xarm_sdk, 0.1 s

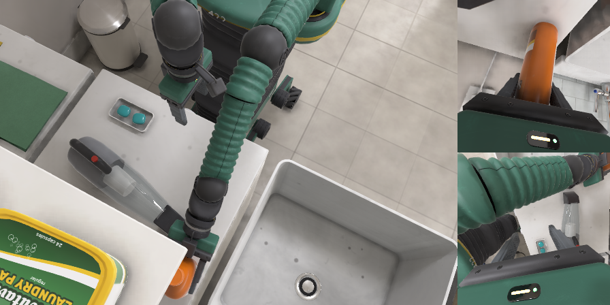R 520 131 339, 0 1 -100, 100 2 0, 72. L 845 288 109, 81 14 -57, -18 98 0, 61. Camera 791 373 1065, -29 -15 -95, -52 85 2
right.set_servo_cartesian([520.1, 131.1, 339.2, -179.9, -0.4, 91.2])
right.set_gripper_position(559)
left.set_servo_cartesian([845.5, 288.1, 108.7, -179.8, 55.1, -169.6])
left.set_gripper_position(474)

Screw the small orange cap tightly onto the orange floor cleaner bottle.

right.set_servo_cartesian([519.5, 131.2, 339.5, -179.9, -0.4, 91.2])
left.set_servo_cartesian([844.6, 287.7, 108.8, -179.4, 55.0, -169.3])
left.set_gripper_position(396)
